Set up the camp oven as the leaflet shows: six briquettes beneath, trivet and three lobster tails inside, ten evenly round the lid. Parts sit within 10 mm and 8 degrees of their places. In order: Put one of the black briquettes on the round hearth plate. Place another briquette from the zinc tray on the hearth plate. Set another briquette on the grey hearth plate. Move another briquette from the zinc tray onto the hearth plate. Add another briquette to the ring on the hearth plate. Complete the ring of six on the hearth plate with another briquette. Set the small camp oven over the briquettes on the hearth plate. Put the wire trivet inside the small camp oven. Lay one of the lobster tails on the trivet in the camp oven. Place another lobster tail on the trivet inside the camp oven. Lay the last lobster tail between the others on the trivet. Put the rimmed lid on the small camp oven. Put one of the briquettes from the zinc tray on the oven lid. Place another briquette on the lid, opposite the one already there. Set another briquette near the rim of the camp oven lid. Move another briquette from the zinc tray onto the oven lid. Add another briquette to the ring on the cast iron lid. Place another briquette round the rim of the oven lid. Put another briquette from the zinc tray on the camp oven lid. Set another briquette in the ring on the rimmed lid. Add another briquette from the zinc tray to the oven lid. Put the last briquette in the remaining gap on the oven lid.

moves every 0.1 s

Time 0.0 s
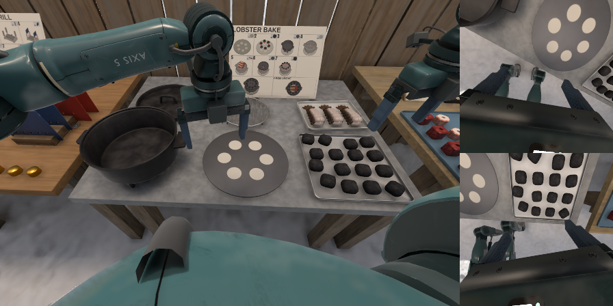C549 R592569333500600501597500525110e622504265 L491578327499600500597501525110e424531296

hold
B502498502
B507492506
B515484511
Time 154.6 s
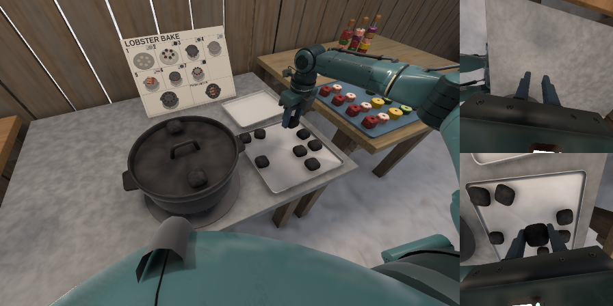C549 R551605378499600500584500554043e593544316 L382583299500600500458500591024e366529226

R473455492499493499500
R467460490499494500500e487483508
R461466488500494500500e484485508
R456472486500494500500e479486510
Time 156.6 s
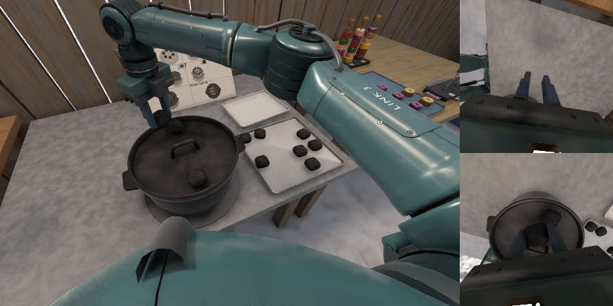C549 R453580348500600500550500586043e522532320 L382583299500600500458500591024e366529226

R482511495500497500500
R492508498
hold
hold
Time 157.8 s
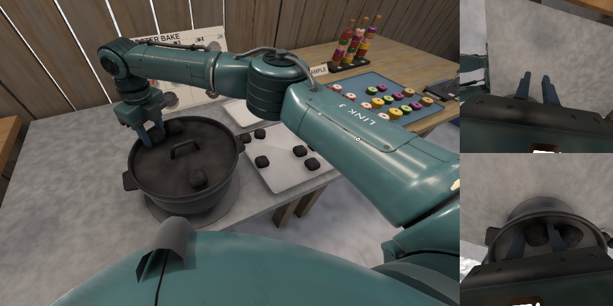C549 R448595346500600500548500588043e517539318 L382583299500600500458500591024e366529226

R500503500500500500510
R500501500500500500508
hold
hold
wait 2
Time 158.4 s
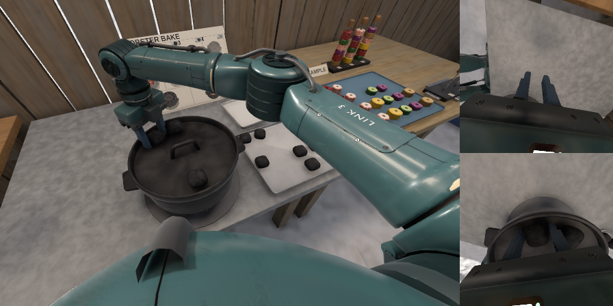C549 R448595346500600500548500588051e517540318 L382583299500600500458500591024e366529226

R500489500
R502478500500499500500
R510467501500496500500
R521464502500492500500
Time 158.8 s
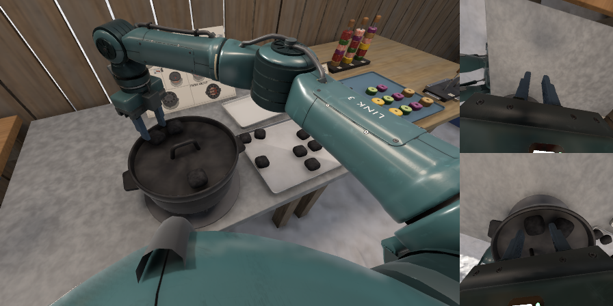C549 R449587346500600500546500589051e519536319 L382583299500600500458500591024e366529226

R536471503500489500500
R549483504500488500503e551492518
R555493504499487500500e557495515
R557498504499487500500
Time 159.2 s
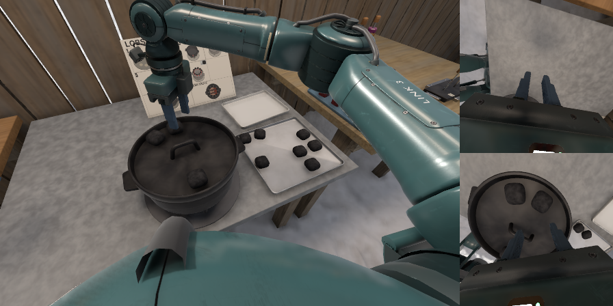C549 R471578348500600500527500596054e539532325 L382583299500600500458500591024e366529226

R557500504499487500500
R556501504499487499500
R557504504499487499500
R556506504499487500503e551505494
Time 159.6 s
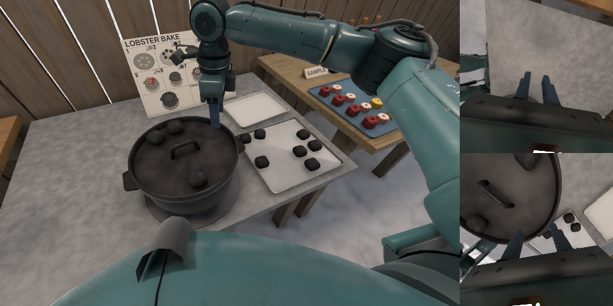C549 R495579350500600500509500600054e563534326 L382583299500600500458500591024e366529226

R555512504500487500500e551504490
R552519504500487500503
R548528503499487499500
R542535503499488499500
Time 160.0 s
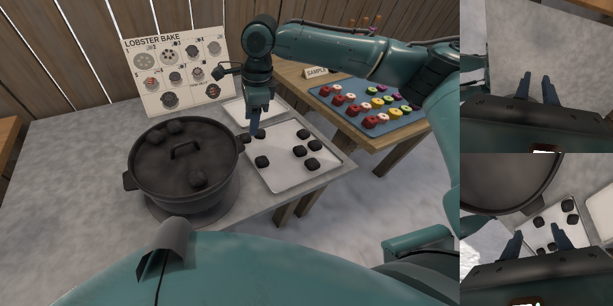C549 R514586351500600500492500600058e583537321 L382583299500600500458500591024e366529226

R534542502500488500500
R526547502500487500500
R517550501500488500500
R510546500500491500500e504515496
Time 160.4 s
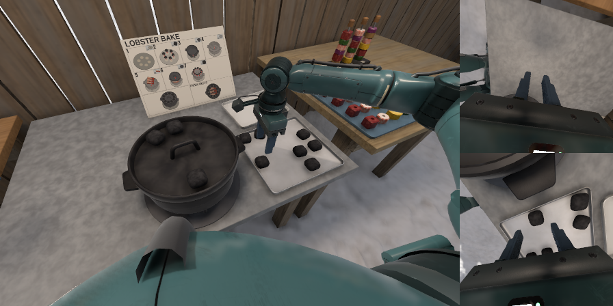C549 R526608352500600500472500596058e592546317 L382583299500600500458500591024e366529226

R505537500500495500500
R502525500500498500500
R500513500
hold
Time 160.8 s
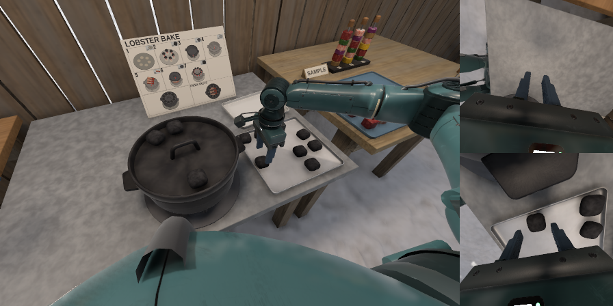C549 R527617352500600500469500595058e592550316 L382583299500600500458500591024e366529226

hold
R500500500
R500501500
R501507500
R501514500
R501520499
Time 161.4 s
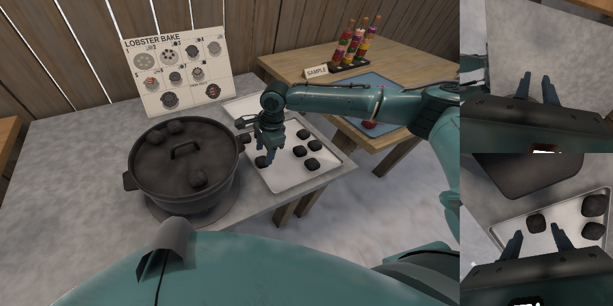C549 R527620352500600500469500595058e592551316 L382583299500600500458500591024e366529226

R501522500
R501520500
R500515500
R500509500
